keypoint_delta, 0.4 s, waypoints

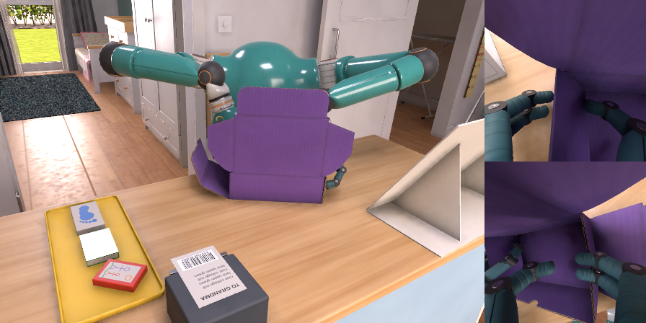R 18 401 841, 38 90 -23, -90 41 13, 26, tips 0 -22 129, 12 21 131, -12 21 130. L 201 438 795, -7 76 -64, -100 -4 6, 44, tips 0 35 130, 12 -23 131, -12 -30 131. Base. Camera 1269, 1 42 91, 100 -3 0

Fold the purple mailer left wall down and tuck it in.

R498512498508495502498502504t500500500i500508504m500504502 L504509501512497494503492494t500499500i500508500m500499500 B500500500
